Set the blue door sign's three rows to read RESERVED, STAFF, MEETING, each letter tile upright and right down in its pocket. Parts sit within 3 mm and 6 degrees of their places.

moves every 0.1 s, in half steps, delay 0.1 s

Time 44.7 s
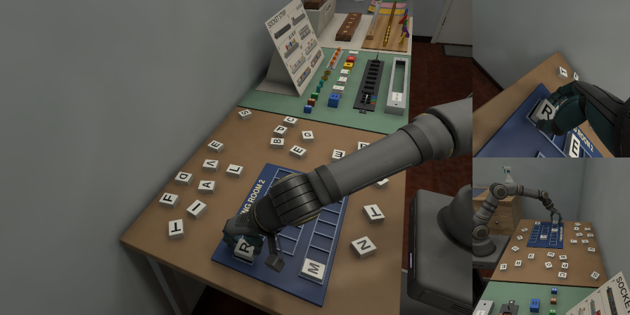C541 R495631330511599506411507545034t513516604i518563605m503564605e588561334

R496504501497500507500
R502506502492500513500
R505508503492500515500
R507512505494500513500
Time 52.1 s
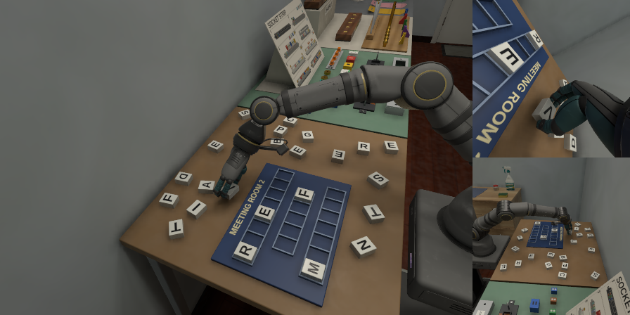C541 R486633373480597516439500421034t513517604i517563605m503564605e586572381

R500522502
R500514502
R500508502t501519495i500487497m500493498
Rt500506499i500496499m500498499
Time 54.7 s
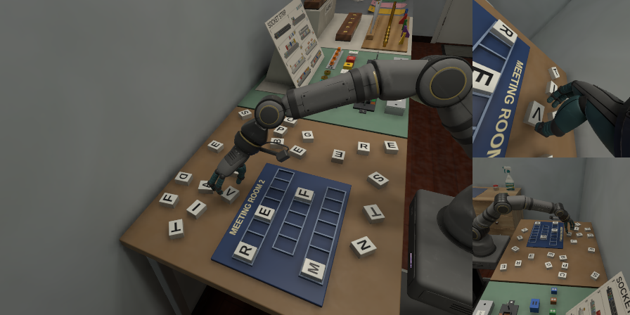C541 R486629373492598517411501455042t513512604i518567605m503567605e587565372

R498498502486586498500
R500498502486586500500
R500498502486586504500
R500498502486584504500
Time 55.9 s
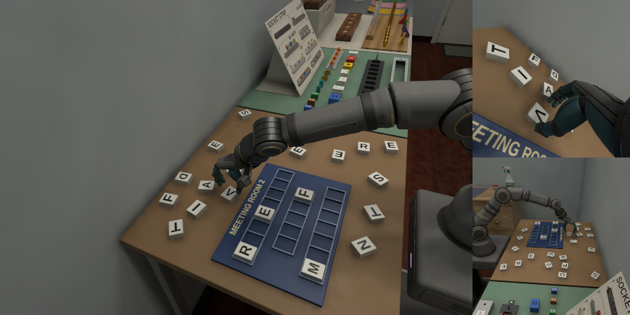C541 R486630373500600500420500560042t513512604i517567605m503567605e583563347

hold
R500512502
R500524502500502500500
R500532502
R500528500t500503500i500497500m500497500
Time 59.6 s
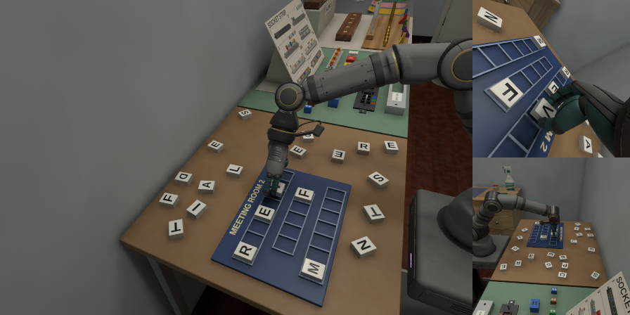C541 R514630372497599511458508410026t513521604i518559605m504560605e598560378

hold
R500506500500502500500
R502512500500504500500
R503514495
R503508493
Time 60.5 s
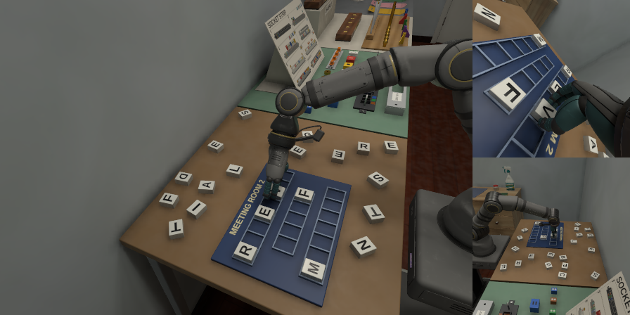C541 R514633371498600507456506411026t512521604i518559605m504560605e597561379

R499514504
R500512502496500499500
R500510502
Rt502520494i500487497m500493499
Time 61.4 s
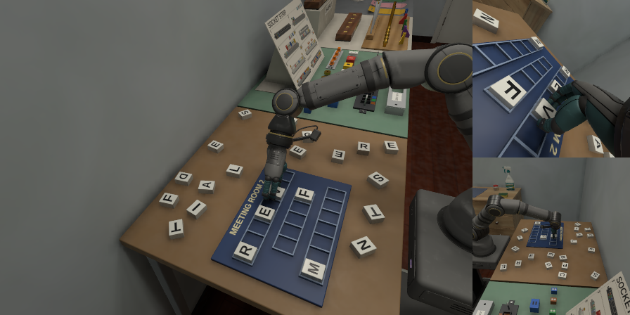C541 R514634372500600500456500410030t513518604i518561605m504560604e596564382

Rt500496500i500504500m500505501
Rm500505501
Ri500501500
Rt500498500m500501500
R500496500t500496500i500502500m500501500
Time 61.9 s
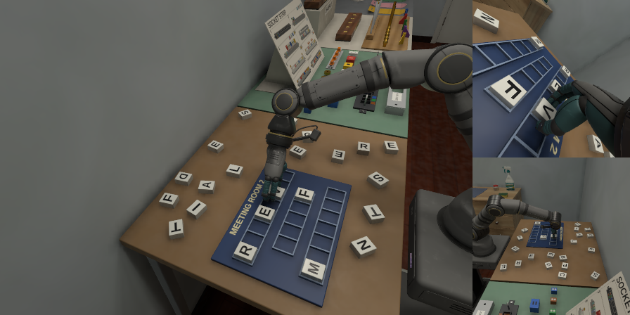C541 R514634372500600500456500410038t513515604i518564605m504566605e596564381

R500486500t500497500i500503500m500501500
R502474502i500503500m500502500
R512462502500494500500t500495500i500505500m500505500
R531458503500488500500
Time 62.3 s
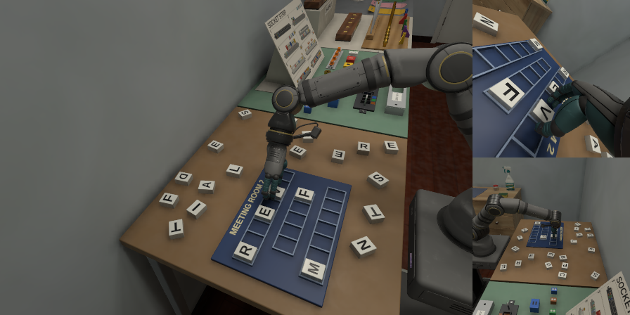C541 R514631372500600500456500410043t513512604i518567605m504567605e596563381

R570466509500472500500
R611480513500456500500
R645492518500444500500i500501500
R659498519500438500500
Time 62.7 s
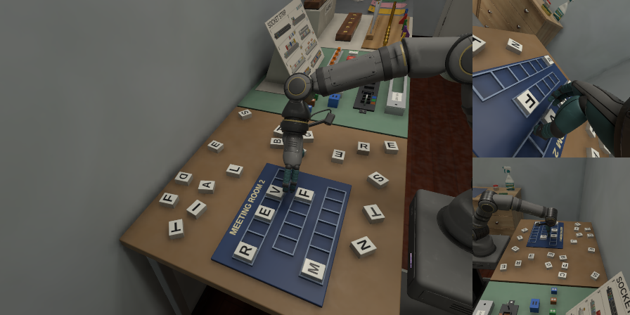C541 R528626373500600500473500404051t513508604i518570605m504571605e603558380

R665500520500436498500
R663500521500434498500
R659506521500434498500
R651514522500436498500
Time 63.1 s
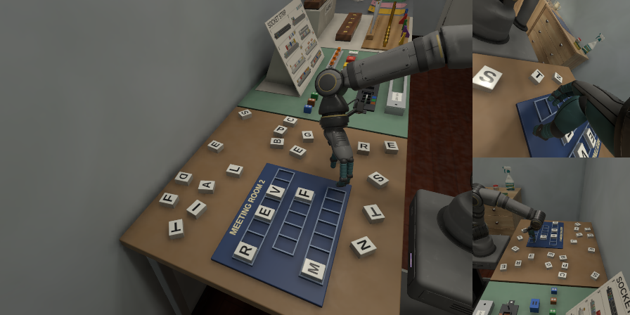C541 R557626377499600501512501401051t513507604i518571605m504571605e615550373

R631520522499442496500
R606520518499452496500
R569514513499468496500
R540508508500482498500
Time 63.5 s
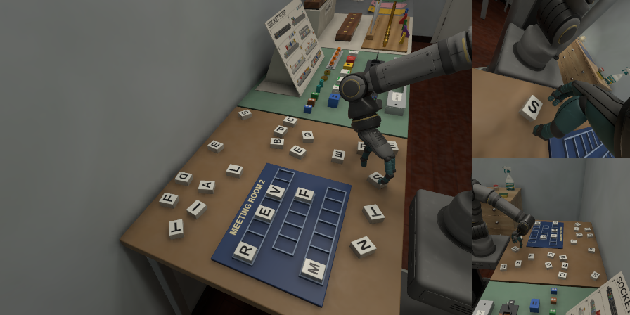C541 R579629380499600500544500410051t513507604i518571605m504571605e621546363

R517504503
hold
hold
hold
R498512502500498500500
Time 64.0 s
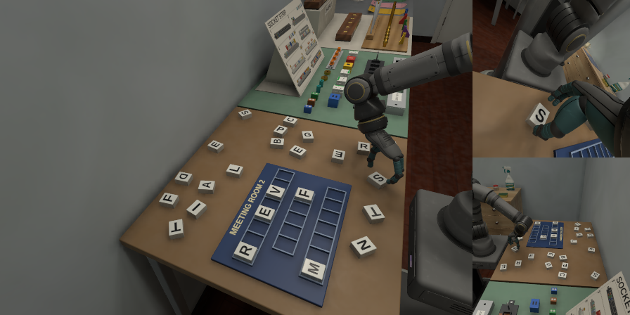C541 R582630380500600500548500412051t513507604i518571605m504571605e621546361

R498522500
R498530500500498500500
R500526500t500503500i500497500m500497500
R500518500t500509500i500491500m500492500
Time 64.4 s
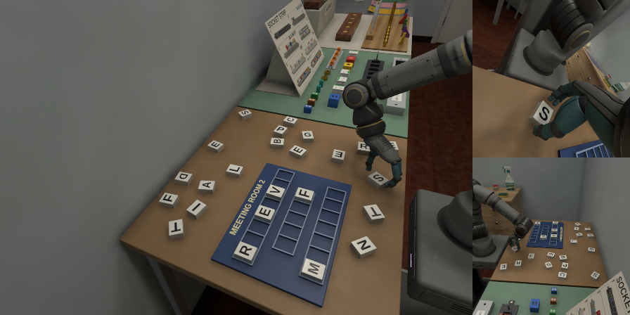C541 R582634380500600500549500413051t513507604i518571605m504571605e621546363

R500510502t500512500i500488500m500488500
Rt500505500i500497500m500499500
Rt501516497i499491498m500497499
Rt502529492i499483496m500493498
Rt503534488i499478494m500488497
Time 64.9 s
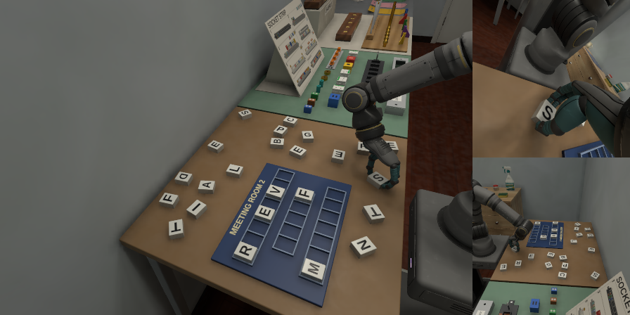C541 R582636381500600500549500413036t513516604i518563605m504565605e621547365

Ri499478493
Rt504534487i499475492m500486496
hold
R498498500t503533488i501476493
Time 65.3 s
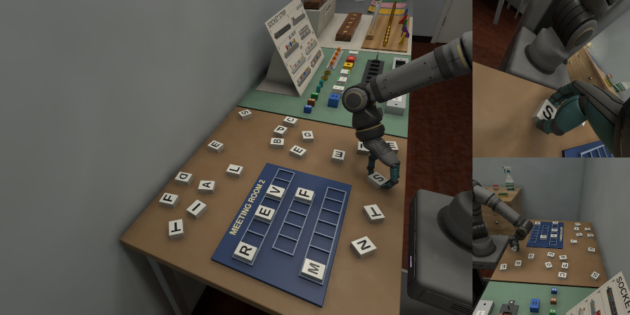C541 R582636381500600500549500413034t513517604i516563605m503563605e621547365

R500486500t503531489i501477494m501488497
R498474498t502529490i501479494m501489497
R489462494500506500500t502527491i499481495m501490497
R473458484500514500500t502525493i499483496m500491498
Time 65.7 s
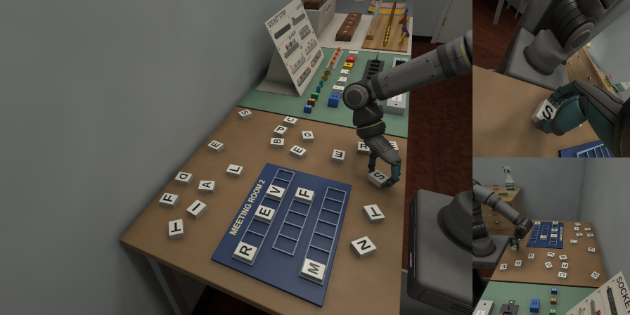C541 R582633380500600500549500413034t513516605i518563605m503563605e621546363

R439458463500536502500t501524493
R404464444500556502500t501523493i500484496
R376474433501572504500t501522494m500492498
R361484429501580504500
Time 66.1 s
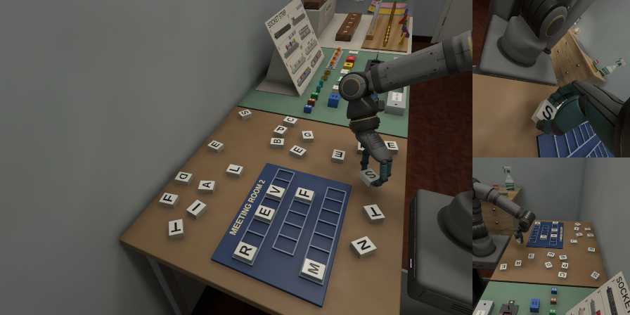C541 R570626373499600501527501404034t513516604i518563605m503563605e621546360

R356492434501584504500t502524493m501491497e484506525
R354496438501586504500t502525493i499483496e480508527
R358498448501586504500
R363498453501586504500t502527492i499482495m500490497
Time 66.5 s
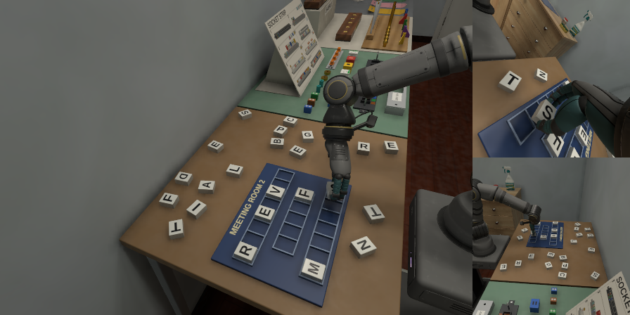C541 R545624362499600503477503403034t512516604i518563605m504563605e618547364

R368500460503586504500
R377500467503586504500
R386500474505586503500
R397500478505586503500
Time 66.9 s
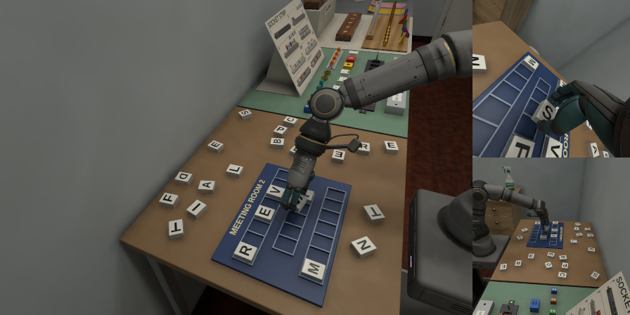C541 R522624355501600505432505427034t512516604i518562605m504563605e611549366

R410500482505586503500
R423500484504586501500
R437498486504584501500
R451498486504584501500
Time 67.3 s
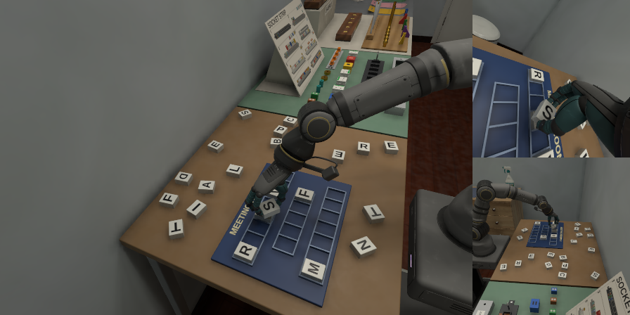C541 R507625351505600507404507472034t512516604i518562605m504563605e604550361

R468498487504584501500
R482500487504582499500
R494508487504572499500
R502516488504560499500
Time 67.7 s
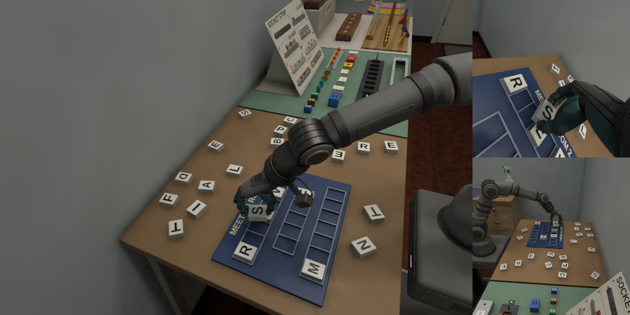C541 R502625348509599505403507522034t512516604i518562605m504563605e599552351

R505524491502540500500t503527492
R503524493502524500500
R502520500
R502516500
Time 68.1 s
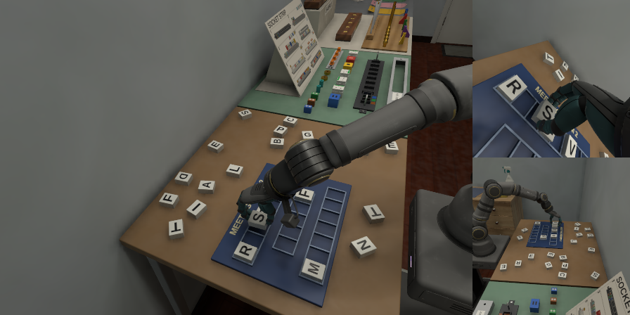C541 R502629346510599505411507544034t513516604i518562605m504563605e596553346

hold
hold
hold
R500506502502504500500
R498512502502506500500
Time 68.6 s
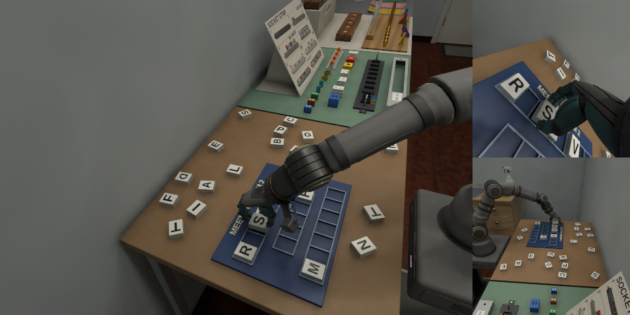C541 R502630346510599505411507545034t513516604i518562605m504563605e595554346

R496512501502506500500
R492508499
R496504499497502507500
R502504502494500513500
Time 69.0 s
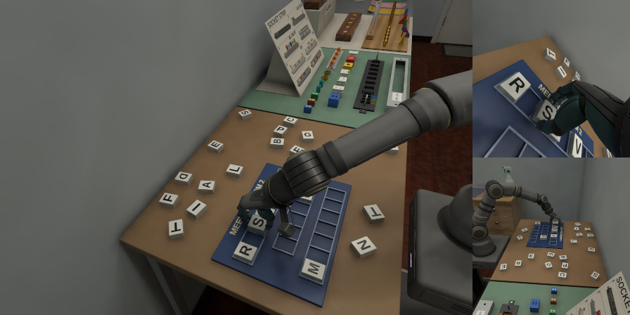C541 R502632346511599506412507548034t513516604i518562605m504563605e593555345

R505508503493500517500t505528492
R505512505494500515500
R505514505
R505514503
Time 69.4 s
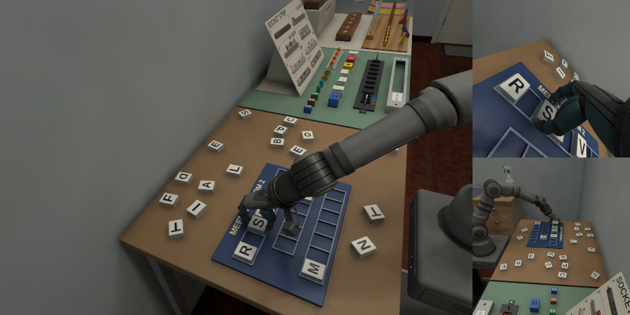C541 R502633347502600502412501548034t513516604i518562605m504563605e596553345

R502512502
Rt502522494i499487497m500493498
Rt501507499i500495500m500498500
R500506502t500499500i500501500m500501500
R500502502t500499500i500501500m500501500
R500500502t500498500i500501500m500502500
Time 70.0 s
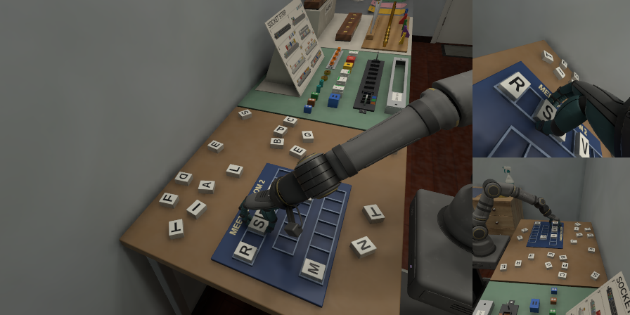C541 R502634347501600502412500548037t513514604i518564605m504564605e596553345

Rt500498500i500502500m500503501
Rt500494500i500505500m500505501
Rt500496500
R500498502t500498500i500502500m500501500
Rt500501500
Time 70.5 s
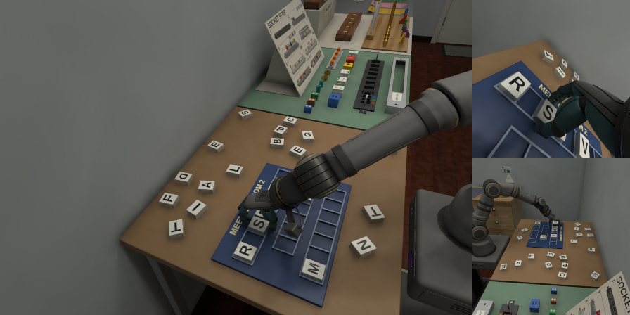C541 R502634347501600502412500548046t513509604i518568605m504568605e596553345

hold
R500492502
R500484502
R500472502
R500464502
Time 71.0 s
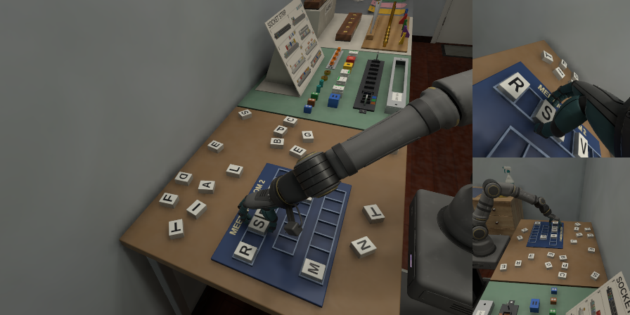C541 R502633347501600502412500548045t513510604i518568605m504568605e597553345

R500468500
R502478500
R500488500
R500494502
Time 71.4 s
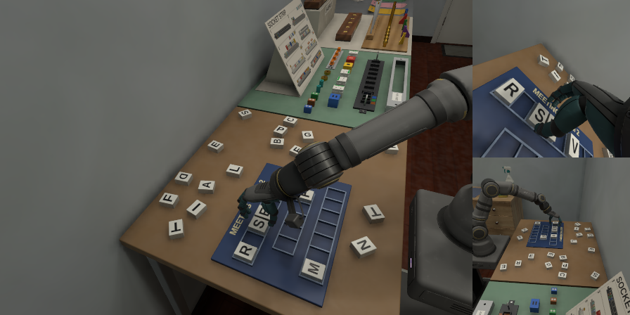C541 R502628347501600502412500548045t513510604i518568605m504568605e599552346

hold
hold
B500501500
B500508500
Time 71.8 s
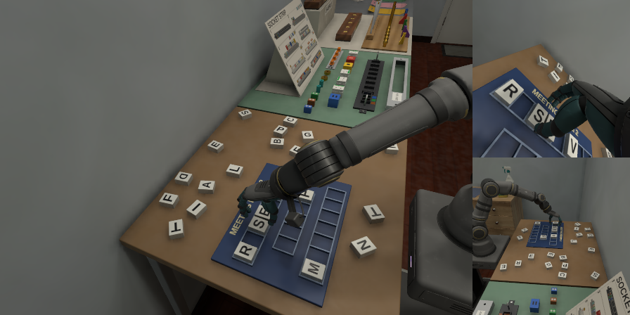C541 R502627347501600502412500548045t513510604i518568605m504568605e599552346

B500520500
B500535500
R497500496500500500500 B500548499
B500557499
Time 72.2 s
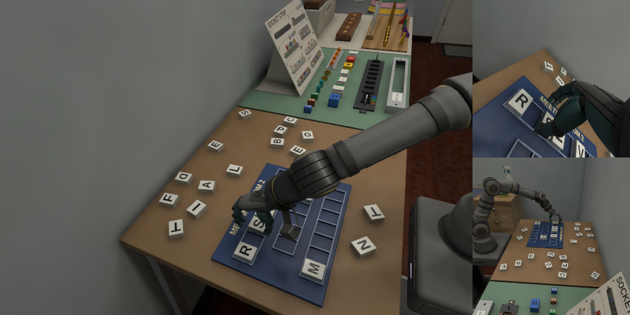C541 R498627338501600502412500548045t513510604i518568605m504568605e596552339

B500562499
R500500502 B501563500
B501560500
B500552500
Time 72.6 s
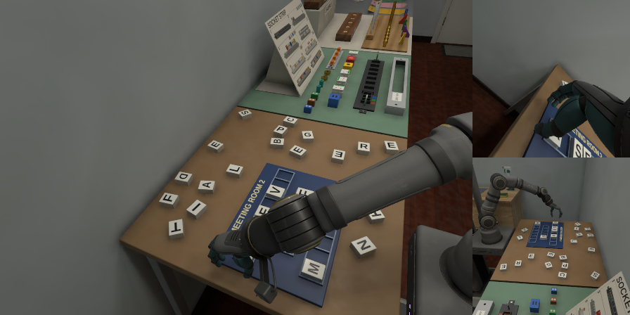C541 R487627315501600502412500548045t513510604i518568605m504568605e585552317

B500541499
R503498504 B500528499
B500513500
hold
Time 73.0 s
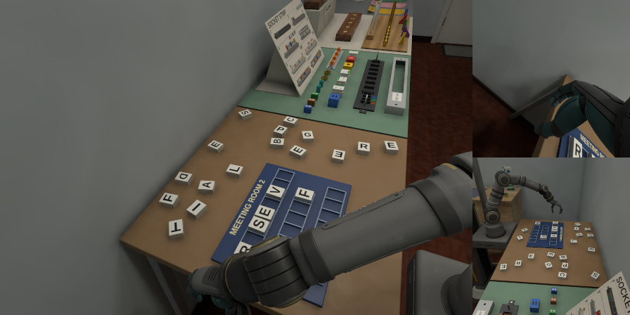C541 R480627301501600502412500548045t513510604i518568605m504568605e577551301

hold
hold
hold
hold
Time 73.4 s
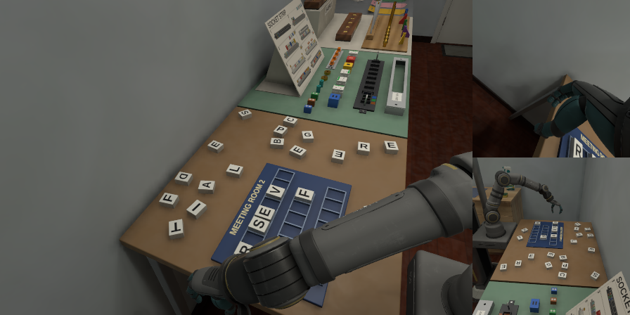C541 R480627302501600502412500548045t513510604i518568605m504568605e577551300

hold
Ri500501500
Rt500496501i499505501m500491496
Rt500488501i497513501m500478485
Rt500483499i496517499m501472470
Rt500484498i496515497m501478466
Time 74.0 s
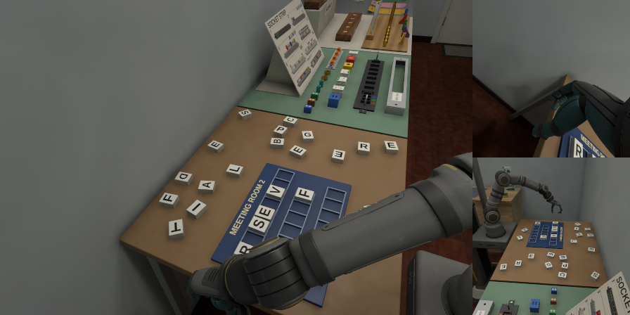C541 R480627302501600502412500548049t513503606i516578607m504552596e577552300

Rm501490473
hold
hold
Rt500499500m500500498
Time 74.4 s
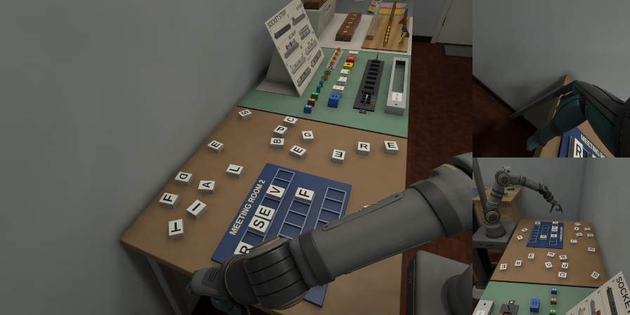C541 R480627302501600502412500548060t513490603i513589604m505537564e577552300

hold
R499498504498502500500
R496494513496506503500
R487492532493518505500t500505502i500490502
R474492567484536513500t500510501i500485502
R461496599477554518500t500513501i500484501
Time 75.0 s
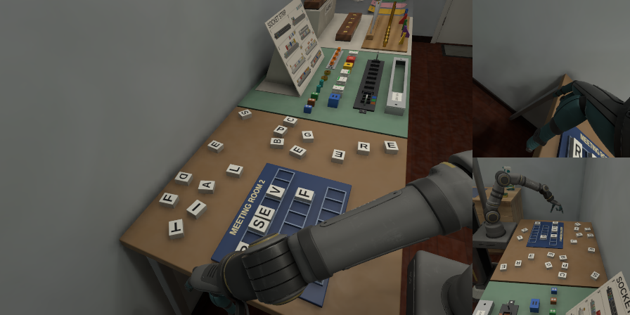C541 R479626303499600500414500551059t513490603i513587604m505537563e577552301

R452500621472568527500t500512500i500488500
R448500630472574531500t500511500i500495500
R448502632475576536500t500505500i500495500
R448500632480576538500t500505500
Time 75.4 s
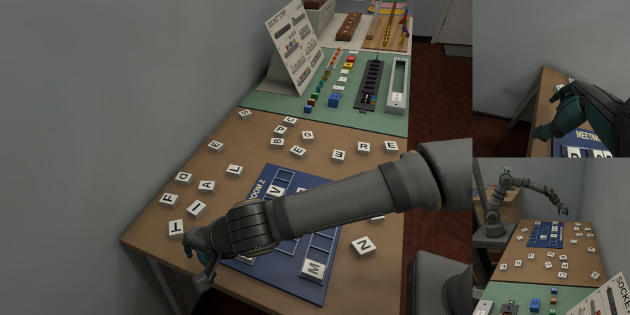C541 R471626322483598487439500580036t513505605i513570605m505537563e571555303

R450502630486574541500t500503500
R449504628490574542500t500503500
R449510624497574543500i500496500
R449516615500572540500t500499500i499500500
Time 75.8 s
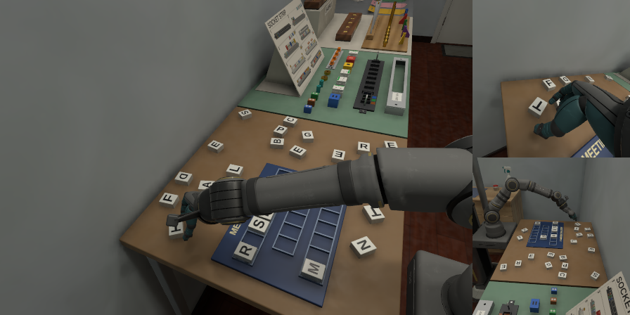C541 R461626346455589491482500598029t513510605i513567605m505537563e562562305

R453522601504564536500t500501500i500501500
R462522581505550530500
R476516552505532519500
R488508528504518512500
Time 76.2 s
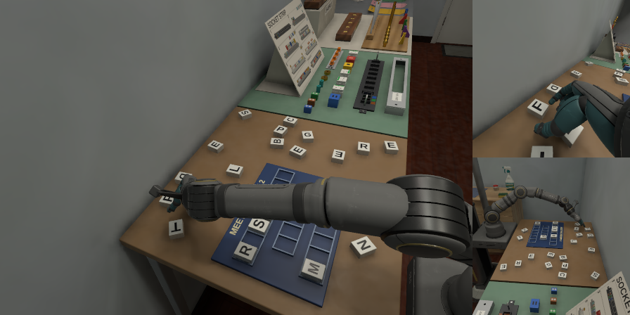C541 R452629365437577514522500598029t513510605i513567605m505537563e550578306

hold
hold
hold
R489512508
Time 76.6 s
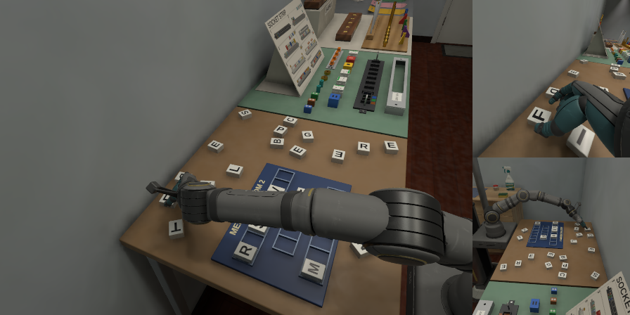C541 R450630369435573520530500596028t513511605i513567605m505537563e547582307

R478524514
R476534516500502500500
R484530513t500503500i500497500
R493520507t500508500i500492500
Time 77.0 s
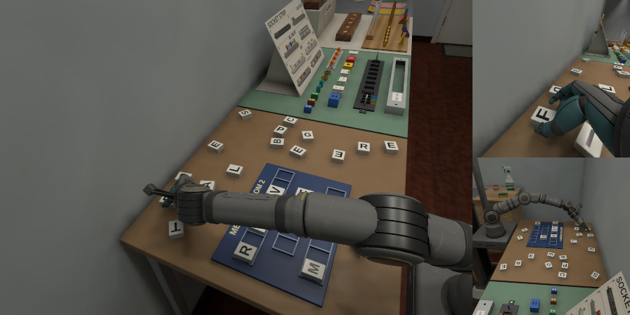C541 R448634370435573520530500595028t513511605i513567605m505537563e545588309

Rt500506500i500493500
R500502500t500510499i500491499m500500499
Rt500501500i500498500m501500500
Rt500501500i500498500
